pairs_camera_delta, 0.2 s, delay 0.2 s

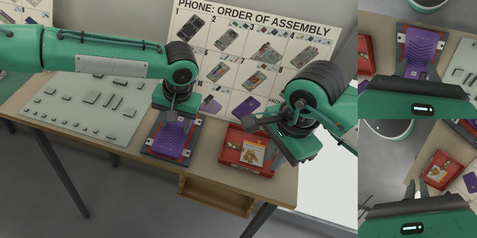R 200 88 572, -4 64 76, -37 -72 58, 13. L -10 20 712, -5 64 76, -95 -27 17, 52. Camera 594, 5 -64 -77

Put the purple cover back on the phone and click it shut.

R: position x=+0 y=+0 z=-1 rotation rx=+0.1 ry=+0.0 rz=+0.0 | L: position x=-5 y=-16 z=-27 rotation rx=+0.1 ry=+0.1 rz=+0.0
